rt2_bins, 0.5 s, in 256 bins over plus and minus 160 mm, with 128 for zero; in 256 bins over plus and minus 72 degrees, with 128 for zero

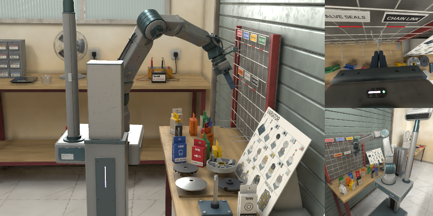R 138 -536 305, -14 -47 -87, -98 -8 20, 3. Base. Camera -1767 -249 674, 97 2 -24, 2 -100 1

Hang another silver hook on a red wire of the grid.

0 130 125 219 130 109 128 255 128 128 128
